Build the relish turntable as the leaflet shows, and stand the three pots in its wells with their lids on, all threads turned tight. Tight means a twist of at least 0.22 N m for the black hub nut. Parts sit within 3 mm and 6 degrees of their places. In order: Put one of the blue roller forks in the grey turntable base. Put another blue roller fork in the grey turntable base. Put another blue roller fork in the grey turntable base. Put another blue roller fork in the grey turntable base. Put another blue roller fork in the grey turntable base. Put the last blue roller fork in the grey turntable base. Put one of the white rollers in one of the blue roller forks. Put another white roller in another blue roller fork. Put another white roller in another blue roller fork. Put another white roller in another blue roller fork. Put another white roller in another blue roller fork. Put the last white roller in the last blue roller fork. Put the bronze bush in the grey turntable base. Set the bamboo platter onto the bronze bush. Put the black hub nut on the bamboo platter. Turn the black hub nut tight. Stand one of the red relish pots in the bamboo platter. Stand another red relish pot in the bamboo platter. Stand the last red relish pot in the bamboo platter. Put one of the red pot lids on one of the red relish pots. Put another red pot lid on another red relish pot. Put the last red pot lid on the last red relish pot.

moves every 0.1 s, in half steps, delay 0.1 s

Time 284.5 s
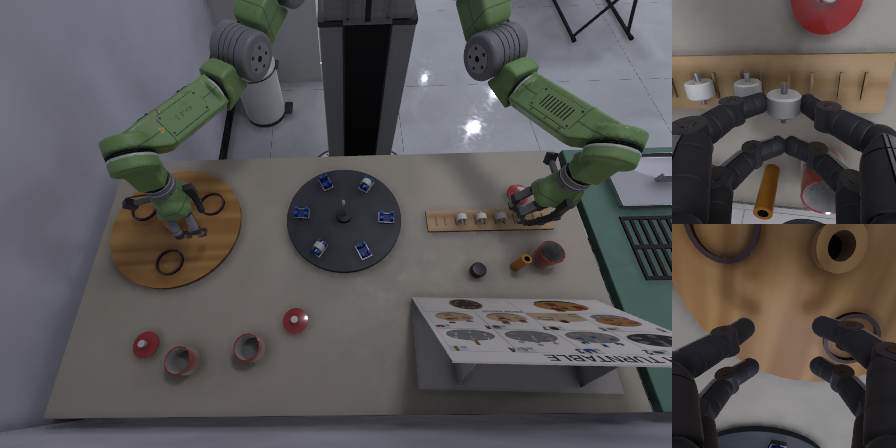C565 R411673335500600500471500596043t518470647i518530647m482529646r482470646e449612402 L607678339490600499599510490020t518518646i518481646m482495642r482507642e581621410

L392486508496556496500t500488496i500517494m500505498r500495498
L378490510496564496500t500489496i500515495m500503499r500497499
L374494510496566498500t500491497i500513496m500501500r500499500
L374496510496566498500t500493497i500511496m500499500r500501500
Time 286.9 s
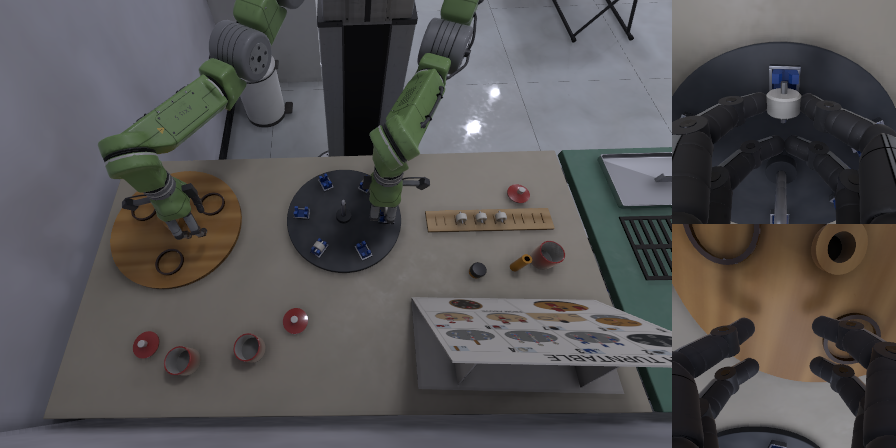C565 R411673335500600500471500596043t518470647i518530647m482529646r482470646e449612402 L523680344499600500494500400021t518518647i518481646m482494643r482508643e557621413

L500530502500500502500
L502524502r500500501
L502514500
L502506502
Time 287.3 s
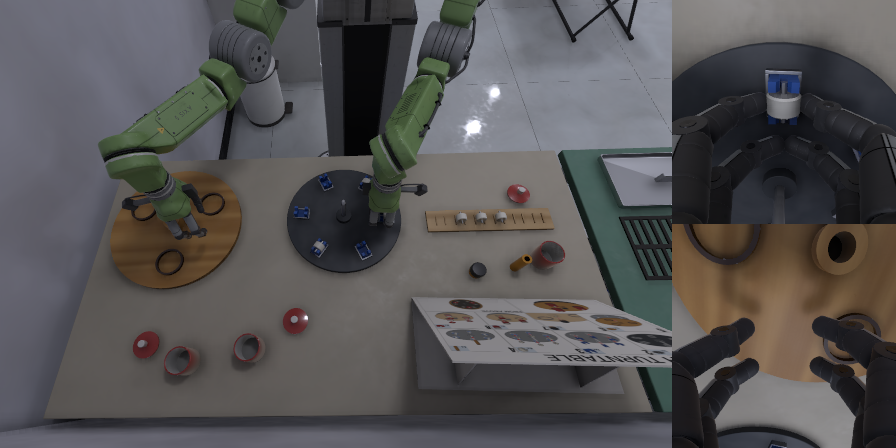C565 R411673335500600500471500596043t518470647i518530647m482529646r482470646e449612402 L523685344499600500494500400021t518518647i518481646m482494643r482509644e557623413

Lt500493498i500511497m500499500
Li500510497r500501499
Lr500501500
Lt500496499i500507498
L502500502t500499500i500502500r500500501
Lt500501500i500499500
